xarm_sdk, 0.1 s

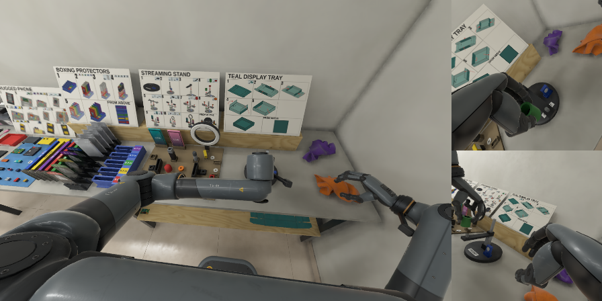R 430 -405 182, 32 49 -81, 82 28 49, 36, tips 17 20 124, 26 73 125, 6 73 125, -15 73 121. L 468 -115 170, 1 -1 -100, -94 33 -2, 23, tips 16 -26 123, 25 -65 124, 6 -66 124, -14 -43 57. Head 6 50. Camera 127 7 710, 64 7 -77, 10 -99 0
right.set_servo_cartesian([429.9, -404.6, 182.3, 148.6, -18.6, 119.7])
right.set_gripper_position(318)
right.move_thumb(17.2, 20.4, 123.6)
right.move_index(25.9, 72.9, 124.7)
right.move_middle(5.6, 72.6, 124.6)
right.move_ring(-14.9, 73.2, 121.2)
left.set_servo_cartesian([467.9, -115.5, 169.9, -179.1, -0.3, -109.5])
left.set_gripper_position(200)
left.move_thumb(16.4, -26.3, 122.8)
left.move_index(25.2, -65.0, 124.3)
left.move_middle(5.6, -65.9, 124.0)
left.move_ring(-13.6, -43.1, 56.7)
head.move(5.9, 50.0)

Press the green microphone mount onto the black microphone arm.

right.set_servo_cartesian([430.1, -404.2, 182.4, 148.6, -18.6, 119.8])
right.set_gripper_position(320)
right.move_thumb(17.2, 20.8, 123.8)
right.move_index(25.8, 72.7, 124.8)
right.move_middle(5.6, 72.8, 124.7)
right.move_ring(-15.4, 73.1, 121.2)
left.set_servo_cartesian([467.5, -136.1, 165.8, -179.0, -0.4, -109.5])
left.set_gripper_position(67)
left.move_thumb(21.3, -58.8, 110.3)
left.move_index(24.2, -48.0, 118.4)
left.move_middle(5.6, -50.0, 117.1)
left.move_ring(-13.5, -43.2, 56.7)
